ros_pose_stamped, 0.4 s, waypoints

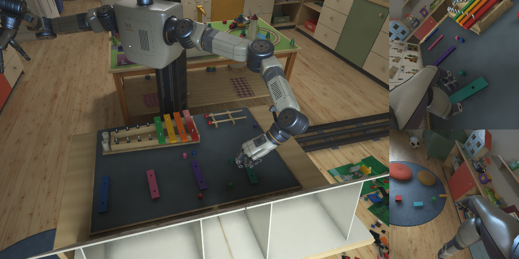R 536 -321 251, 0 0 -100, 100 0 0, 96, tips 15 -12 123, 21 106 124, 4 106 125, -13 107 122, -28 104 102. L 397 664 39, 0 0 -100, -59 81 0, 33, tips 15 -23 124, 24 -71 125, 6 -71 125, -10 -40 66, -22 -40 59. Base. Camera 1007 771 720, -66 -36 -66, -48 88 0
right_pose: {position: {x: 0.5357, y: -0.3214, z: 0.2514}, orientation: {x: 0.707, y: 0.707, z: 0.000, w: 0.000}}
right_gripper: {position: 0.0960}
right_thumb: {thumb_x: 0.0150, thumb_y: -0.0120, thumb_z: 0.1231}
right_index: {index_x: 0.0211, index_y: 0.1056, index_z: 0.1242}
right_middle: {middle_x: 0.0040, middle_y: 0.1063, middle_z: 0.1253}
right_ring: {ring_x: -0.0125, ring_y: 0.1067, ring_z: 0.1216}
right_little: {little_x: -0.0281, little_y: 0.1043, little_z: 0.1022}
left_pose: {position: {x: 0.3969, y: 0.6636, z: 0.0393}, orientation: {x: 0.311, y: -0.950, z: 0.000, w: 0.002}}
left_gripper: {position: 0.0329}
left_thumb: {thumb_x: 0.0153, thumb_y: -0.0228, thumb_z: 0.1241}
left_index: {index_x: 0.0236, index_y: -0.0707, index_z: 0.1253}
left_middle: {middle_x: 0.0059, middle_y: -0.0707, middle_z: 0.1252}
left_ring: {ring_x: -0.0100, ring_y: -0.0403, ring_z: 0.0660}
left_little: {little_x: -0.0217, little_y: -0.0395, little_z: 0.0595}
base: {forward: 0.0000, left: 0.0000, turn_left: 0.000}

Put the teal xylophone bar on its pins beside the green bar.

right_pose: {position: {x: 0.5356, y: -0.3214, z: 0.2515}, orientation: {x: 0.707, y: 0.707, z: 0.000, w: 0.000}}
left_pose: {position: {x: 0.3983, y: 0.6648, z: 0.0284}, orientation: {x: 0.307, y: -0.952, z: -0.002, w: -0.002}}
left_gripper: {position: 0.0335}
left_thumb: {thumb_x: 0.0152, thumb_y: -0.0225, thumb_z: 0.1246}
left_index: {index_x: 0.0236, index_y: -0.0704, index_z: 0.1253}
left_middle: {middle_x: 0.0058, middle_y: -0.0703, middle_z: 0.1252}
left_ring: {ring_x: -0.0100, ring_y: -0.0404, ring_z: 0.0656}
left_little: {little_x: -0.0215, little_y: -0.0395, little_z: 0.0595}
base: {forward: -0.0001, left: 0.0001, turn_left: 0.000}
